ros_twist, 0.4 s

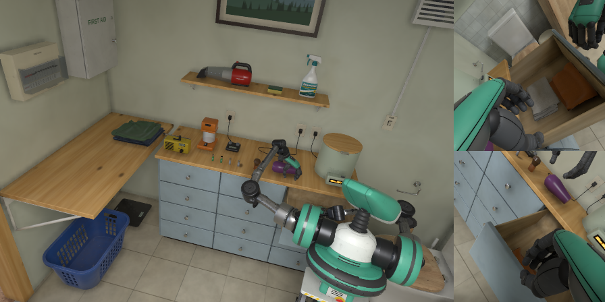R 295 171 897, 8 8 -99, 79 61 11, 7, tips 16 39 122, 21 60 124, 4 62 124, -13 61 121, -28 63 109. L 473 361 1009, 1 0 -100, -24 97 0, 43, tips 15 -18 124, 21 -76 125, 4 -76 125, -12 -77 122, -28 -79 109. Base. Camera -1009 222 2011, 80 30 -52, 40 -91 10

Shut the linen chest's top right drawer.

right_twist: {linear: {x: -0.032, y: -0.010, z: -0.047}, angular: {x: -0.17, y: 0.23, z: -0.28}}
right_gripper: {position: 0.007}
right_thumb: {thumb_x: -0.001, thumb_y: -0.002, thumb_z: 0.003}
right_index: {index_x: 0.000, index_y: -0.005, index_z: 0.003}
right_middle: {middle_x: 0.000, middle_y: -0.002, middle_z: 0.001}
right_ring: {ring_x: 0.000, ring_y: -0.007, ring_z: 0.000}
right_little: {little_x: 0.000, little_y: -0.005, little_z: 0.000}
left_twist: {linear: {x: 0.000, y: 0.000, z: 0.000}, angular: {x: 0.00, y: 0.00, z: 0.00}}
left_gripper: {position: 0.044}
left_thumb: {thumb_x: 0.000, thumb_y: 0.000, thumb_z: 0.000}
left_index: {index_x: 0.000, index_y: 0.000, index_z: 0.000}
left_middle: {middle_x: 0.000, middle_y: 0.000, middle_z: 0.000}
left_ring: {ring_x: 0.000, ring_y: 0.000, ring_z: 0.000}
left_little: {little_x: 0.000, little_y: 0.000, little_z: 0.000}
cmd_vel: {linear: {x: 0.000, y: 0.000}, angular: {z: 0.000}}
